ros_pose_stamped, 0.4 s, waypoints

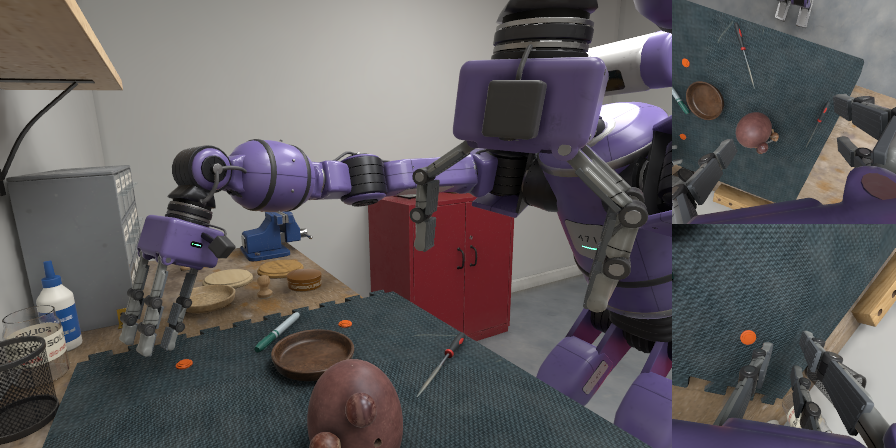R 892 -77 76, 38 20 -90, 81 41 43, 34. L 594 257 215, 3 -13 -99, -51 85 -13, 128. Camera 847 494 327, -38 -90 -20, -91 40 -5
right_pose: {position: {x: 0.8916, y: -0.0772, z: 0.0755}, orientation: {x: 0.510, y: 0.831, z: 0.190, w: 0.112}}
right_gripper: {position: 0.0343}
left_pose: {position: {x: 0.5940, y: 0.2572, z: 0.2150}, orientation: {x: 0.263, y: -0.962, z: 0.068, w: 0.000}}
left_gripper: {position: 0.1279}

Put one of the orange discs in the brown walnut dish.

right_pose: {position: {x: 0.8959, y: -0.0724, z: 0.0635}, orientation: {x: 0.508, y: 0.832, z: 0.192, w: 0.114}}
left_pose: {position: {x: 0.5948, y: 0.2562, z: 0.2144}, orientation: {x: 0.263, y: -0.962, z: 0.068, w: 0.000}}
